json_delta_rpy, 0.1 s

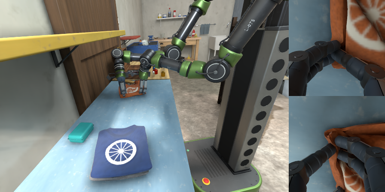R 608 -169 26, -3 5 -100, 2 -100 -5, 0, tips 0 -10 146, 12 6 147, -12 6 147. L 493 -171 24, 17 1 -98, 3 -100 -1, 0, tips 0 0 143, 12 -4 146, -12 -9 147. Base. Camera 596 661 389, -13 -89 -43, -98 17 -6

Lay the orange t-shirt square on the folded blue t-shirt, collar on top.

{"right": {"position": {"x": 0.3, "y": 0.4, "z": 1.9}, "rotation": {"roll": 0.3, "pitch": 0.2, "yaw": 0.0}}, "left": {"position": {"x": 0.1, "y": 0.5, "z": 1.9}}}
